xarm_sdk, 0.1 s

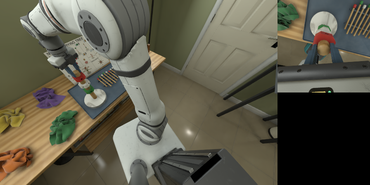R 483 247 303, 0 0 -100, 67 -74 0, 31. Base. Camera -15 117 673, 48 -26 -84, -47 -88 0
arm.set_servo_cartesian([482.8, 246.7, 303.1, 179.9, 0.2, 42.1])
arm.set_gripper_position(239)
base.move(0.0, 0.0, 0.0)

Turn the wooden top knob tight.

arm.set_servo_cartesian([482.9, 246.8, 302.9, 179.9, 0.2, 42.0])
arm.set_gripper_position(324)
base.move(0.1, 0.0, 0.0)
